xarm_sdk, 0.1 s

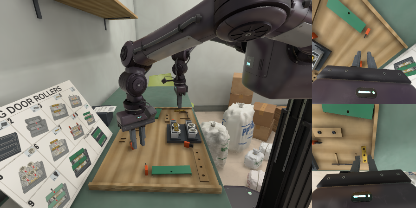R 393 -255 872, 0 0 -100, 10 -99 0, 23. L 560 174 904, 0 0 -100, 82 57 0, 18. Base. Camera 459 624 1221, 7 -93 -36, -100 -7 -4
right.set_servo_cartesian([392.7, -255.2, 872.3, 179.8, 0.0, 5.8])
right.set_gripper_position(175)
left.set_servo_cartesian([559.6, 173.7, 904.2, -179.9, 0.0, 125.0])
left.set_gripper_position(143)
base.move(0.0, 0.0, 0.0)

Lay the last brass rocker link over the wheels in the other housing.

right.set_servo_cartesian([392.5, -255.6, 861.2, 179.8, 0.1, 5.3])
left.set_servo_cartesian([559.6, 173.8, 904.1, -179.9, 0.0, 125.0])
